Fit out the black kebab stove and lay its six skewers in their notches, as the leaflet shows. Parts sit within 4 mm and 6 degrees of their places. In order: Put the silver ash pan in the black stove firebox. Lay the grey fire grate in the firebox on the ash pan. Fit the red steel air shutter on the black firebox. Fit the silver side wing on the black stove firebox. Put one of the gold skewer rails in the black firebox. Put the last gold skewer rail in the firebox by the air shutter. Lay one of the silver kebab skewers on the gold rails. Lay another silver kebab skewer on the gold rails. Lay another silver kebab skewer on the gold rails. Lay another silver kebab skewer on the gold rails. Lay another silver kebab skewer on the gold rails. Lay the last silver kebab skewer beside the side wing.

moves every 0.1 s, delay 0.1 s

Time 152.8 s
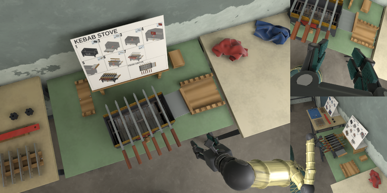C573 R554720271480587546593501538060e676718239

done
